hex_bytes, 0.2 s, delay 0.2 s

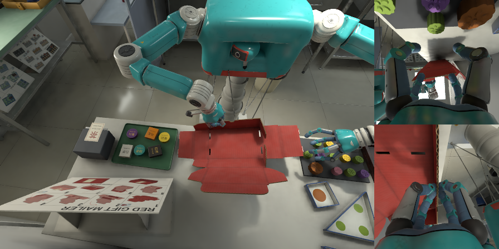R 108 631 395, 39 92 6, 70 -34 63, 0, tips 0 -6 120, 8 0 121, 0 8 121, -8 0 121. L 456 642 285, -74 67 7, 37 49 -79, 78, tips 0 46 123, 45 0 124, 0 -45 123, -46 0 123. Base. Camera 732, -3 85 52, 100 4 0

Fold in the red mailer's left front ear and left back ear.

800800800800800800FFF800800800800800800800800800800800800800800800800800800612800800800800800800800800800800800800800800800
